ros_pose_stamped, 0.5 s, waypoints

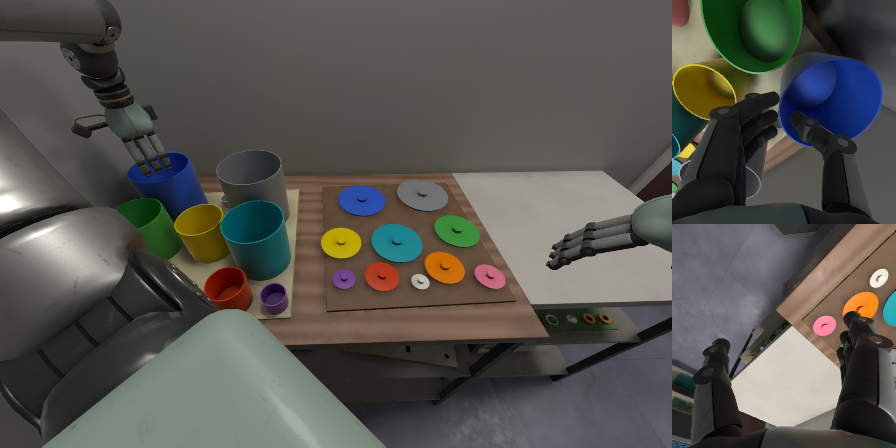R 545 -127 235, 0 0 -100, 0 100 0, 126, tips 0 -75 145, 23 74 147, 0 74 147, -23 74 147. L 249 755 212, 0 1 -100, 15 99 1, 13, tips 0 16 145, 23 -14 147, 0 -15 147, -23 -14 146. Base. Head 40 45. Camera 116 55 561, 54 45 -71, 64 -77 0
right_pose: {position: {x: 0.5449, y: -0.1273, z: 0.2345}, orientation: {x: -0.001, y: -1.000, z: 0.001, w: 0.000}}
right_gripper: {position: 0.1261}
right_thumb: {thumb_x: 0.0000, thumb_y: -0.0753, thumb_z: 0.1451}
right_index: {index_x: 0.0230, index_y: 0.0736, index_z: 0.1467}
right_middle: {middle_x: 0.0000, middle_y: 0.0736, middle_z: 0.1467}
right_ring: {ring_x: -0.0230, ring_y: 0.0736, ring_z: 0.1467}
left_pose: {position: {x: 0.2494, y: 0.7546, z: 0.2122}, orientation: {x: 0.074, y: 0.997, z: 0.003, w: 0.000}}
left_gripper: {position: 0.0131}
left_thumb: {thumb_x: 0.0000, thumb_y: 0.0160, thumb_z: 0.1447}
left_index: {index_x: 0.0230, index_y: -0.0143, index_z: 0.1465}
left_middle: {middle_x: 0.0000, middle_y: -0.0148, middle_z: 0.1469}
left_ring: {ring_x: -0.0230, ring_y: -0.0141, ring_z: 0.1462}
base: {forward: 0.0000, left: 0.0000, turn_left: 0.000}
head: {pan: 0.699, tilt: 0.787}

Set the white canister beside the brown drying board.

right_pose: {position: {x: 0.5448, y: -0.1277, z: 0.2346}, orientation: {x: 0.000, y: -1.000, z: 0.000, w: 0.000}}
left_pose: {position: {x: 0.2796, y: 0.7538, z: 0.2173}, orientation: {x: -0.227, y: 0.974, z: 0.004, w: 0.001}}
left_thumb: {thumb_x: 0.0000, thumb_y: 0.0158, thumb_z: 0.1447}
left_index: {index_x: 0.0230, index_y: -0.0143, index_z: 0.1464}
left_middle: {middle_x: 0.0000, middle_y: -0.0149, middle_z: 0.1469}
left_ring: {ring_x: -0.0230, ring_y: -0.0142, ring_z: 0.1462}
base: {forward: 0.0000, left: 0.0001, turn_left: 0.000}
head: {pan: 0.697, tilt: 0.787}
